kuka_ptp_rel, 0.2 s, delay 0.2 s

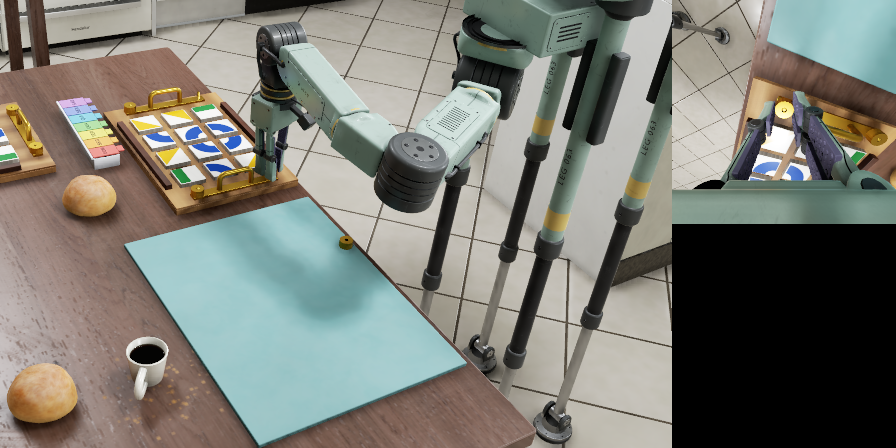R joints -34 90 81 128 85 98 159, 551 -183 49, 0 0 -100, 96 28 0, 22. Torso joints 573. Base. Camera 1369 1023 986, -51 -63 -59, -82 57 11

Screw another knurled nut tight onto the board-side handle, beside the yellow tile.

PTP_REL {A1 -0.07, A2 0.44, A3 0.28, A4 -0.02, A5 -0.18, A6 -0.52, A7 -21.15}
GRIP(37.2)
